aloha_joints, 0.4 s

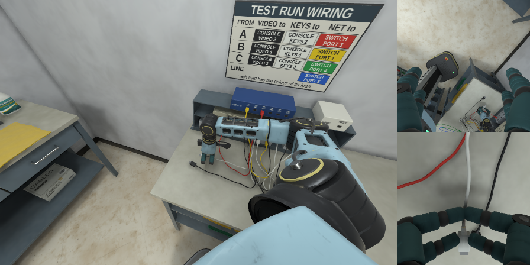R joints 32 67 -51 106 66 -82 -97, 413 -347 51, -2 -2 -100, -64 77 0, 0, tips 19 -5 109, 19 7 109, -19 13 108, -19 -13 108. L joints 148 17 -146 40 -33 115 -17, 500 277 574, 0 0 -100, 91 -43 0, 112, tips 19 66 131, 19 -66 131, -19 -66 131, -19 66 131. Torso joints 764. Base. Head -38 45. Camera 118 -51 647, 56 -44 -71, -62 -79 0
[2.580, 0.293, -2.544, 0.700, -0.583, 2.007, -0.298, 1.00, 0.019, 0.066, 0.131, 0.019, -0.066, 0.131, -0.019, -0.066, 0.131, -0.019, 0.066, 0.131, 0.561, 1.177, -0.887, 1.843, 1.158, -1.428, -1.687, 0.00, 0.019, -0.005, 0.109, 0.019, 0.007, 0.109, -0.019, 0.013, 0.108, -0.019, -0.013, 0.108, 0.764, 0.000, 0.000, 0.000, -0.664, 0.785]

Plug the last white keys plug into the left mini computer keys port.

[2.580, 0.293, -2.544, 0.701, -0.584, 2.007, -0.298, 1.00, 0.019, 0.066, 0.131, 0.019, -0.066, 0.131, -0.019, -0.066, 0.131, -0.019, 0.066, 0.131, 0.711, 1.269, -0.755, 1.961, 1.343, -1.669, -1.652, 0.00, 0.019, 0.008, 0.097, 0.019, -0.012, 0.091, -0.019, -0.004, 0.094, -0.019, 0.003, 0.094, 0.764, 0.000, 0.000, 0.000, -0.663, 0.785]
